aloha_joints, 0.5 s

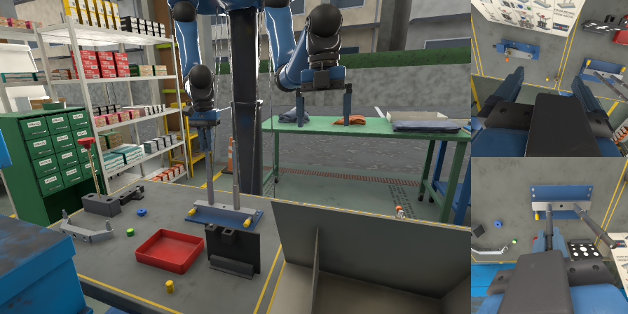R joints -36 27 76 0 -103 -154, 496 90 1001, 0 0 -100, -18 98 0, 15. L joints 27 31 88 0 -112 -27, 565 461 1110, 12 6 -99, 0 -100 -6, 94. Torso joints 833. Base. Camera 1210 512 1231, -87 -39 -31, -39 92 -4
[0.466, 0.547, 1.542, -0.003, -1.957, -0.470, 1.00, -0.632, 0.470, 1.323, 0.002, -1.790, -2.691, 0.16, 0.833, 0.000, 0.000, 0.000]

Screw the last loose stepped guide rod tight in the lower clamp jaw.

[0.464, 0.547, 1.543, -0.004, -1.958, -0.469, 1.00, -0.630, 0.469, 1.323, 0.001, -1.789, -1.960, 0.00, 0.833, 0.000, 0.000, 0.000]
